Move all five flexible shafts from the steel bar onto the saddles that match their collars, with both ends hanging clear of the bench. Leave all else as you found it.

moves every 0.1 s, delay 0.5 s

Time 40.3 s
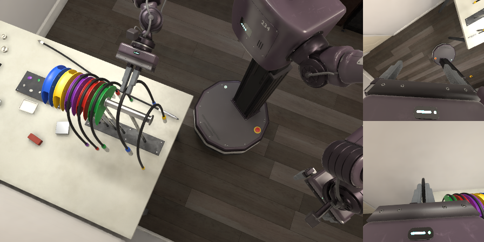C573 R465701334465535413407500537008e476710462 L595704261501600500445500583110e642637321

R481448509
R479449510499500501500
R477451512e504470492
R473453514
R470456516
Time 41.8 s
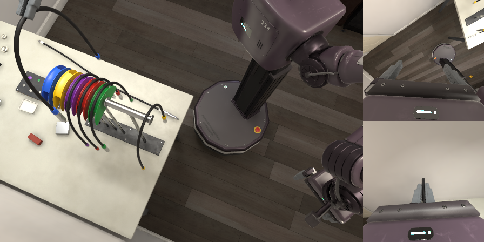C573 R420638351465534413407500537008e479669447 L595704261501600500445500583110e642637321

R483548510
R487550508
R492551506
R495552505e499533516
R498553503498500501500e502531516
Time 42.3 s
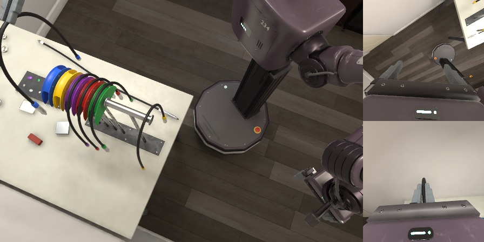C573 R401658359465534413407500537008e476676450 L595704261501600500445500583110e642637321

R500553502e503531514 Le496499497
R501553502
R501554502499500500500
R501549501
R502548501499500501500
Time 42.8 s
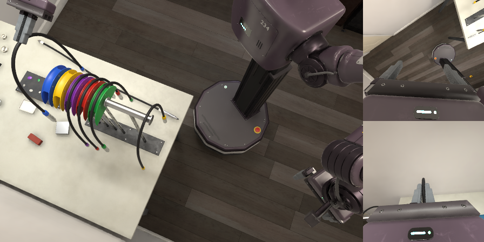C573 R394687362465534413407500538008e474695459 L595704261501600500445500583110e642637321

R503543502
R503537503498500500500
R502530503
R502523503499500501500
R502515503
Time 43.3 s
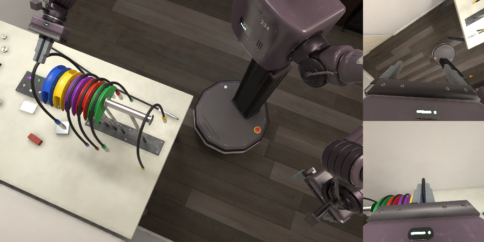C573 R394717362465533412407500537008e477711467 L594704261501600500445500583110e642637321

R502508503500500500512
R502502503
hold
hold
hold
